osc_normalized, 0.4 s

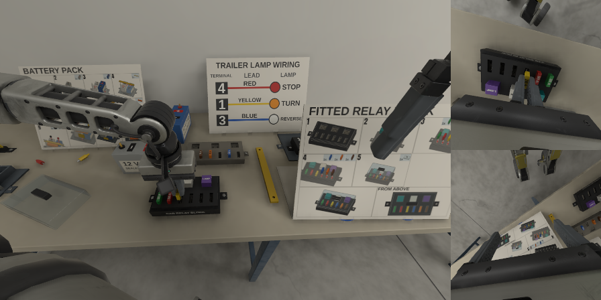R 308 -147 326, 0 0 -100, 0 100 0, 110. L 307 231 76, 0 0 -100, -39 92 0, 7. Base. Camera 118 29 448, 69 25 -68, 35 -94 0

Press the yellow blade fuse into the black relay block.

[0.000, 0.000, 0.000, 0.000, 0.000, 0.000, -1.00, -0.002, -0.001, -0.042, 0.000, 0.000, 0.000, 0.99, 0.000, 0.000, 0.000]
